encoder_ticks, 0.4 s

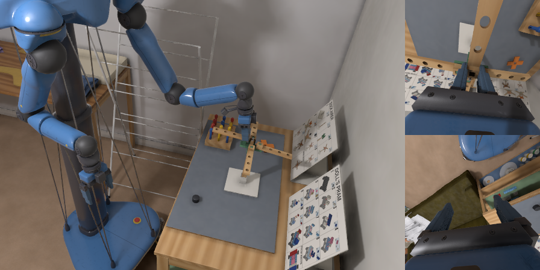R joints 8 -40 136 0 -88 0, 225 -236 973, 14 -2 -99, 14 99 0, 94. L joints 6 27 89 -2 -106 8, 613 276 1077, 16 4 -99, -26 97 0, 25. Torso joints 836. Base. Camera 927 -877 2004, -32 71 -63, 88 46 7
2137,1593,3596,2047,1045,2051,94,2114,2355,3056,2030,841,2145,25,836,0,0,2048

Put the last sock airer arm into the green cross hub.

2138,1594,3595,2047,1045,2051,94,2113,2354,3052,2030,846,2145,0,836,0,0,2048
